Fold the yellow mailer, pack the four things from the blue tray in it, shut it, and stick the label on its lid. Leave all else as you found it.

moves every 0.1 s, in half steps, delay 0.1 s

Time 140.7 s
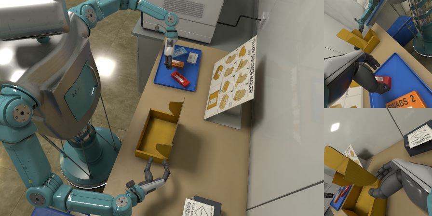C557 R510717324510517598596524486039t515519624i521574626m504574625e410707294 L528721474519598495519502598061t515492624i521415625m504415625e460663518

L541522592502522493500
L519512546502512496500
hold
hold
hold
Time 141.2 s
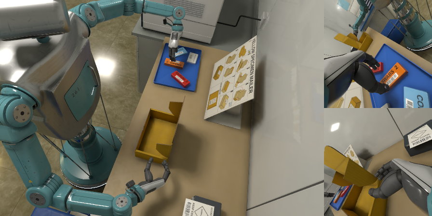C557 R510717324510517598596524486039t515519624i521574626m504574625e410707294 L534724487522597493529500596061t515492624i521415625m504415625e465667514

hold
hold
R498500501
hold
hold
hold
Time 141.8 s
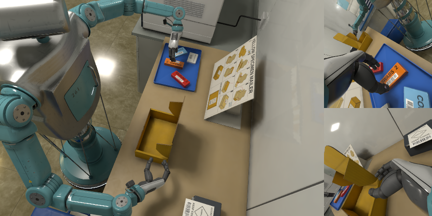C557 R510717324510517598596524486039t515519624i521574626m504574625e410707294 L534724487522597494529500596061t515492624i521415625m504415625e465667514

L499540498500498500500e502508496
L496576495500496500500
L498576497
L499556498
R500500500 L500530500
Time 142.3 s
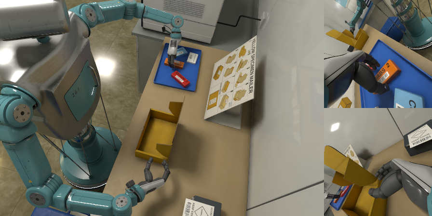C557 R510717324510517598596524486039t515519624i521574626m504574625e410707294 L533737486522597494527500596061t515492624i521415625m504415625e465671512

hold
hold
hold
Lt500494500i500506500m500505500
Lt500488500i500511500m500511500
Lt500495500i500503500m500501500
